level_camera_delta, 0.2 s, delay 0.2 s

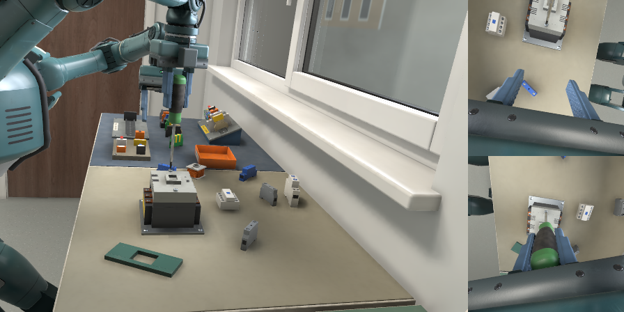R -103 161 858, 0 100 1, 81 0 58, 29. L -149 227 983, 11 89 -45, -97 -1 -24, 68. Base. Camera 402, 4 29 96, 99 -12 0

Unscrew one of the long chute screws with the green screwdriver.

R500508499500496500471 L500500500
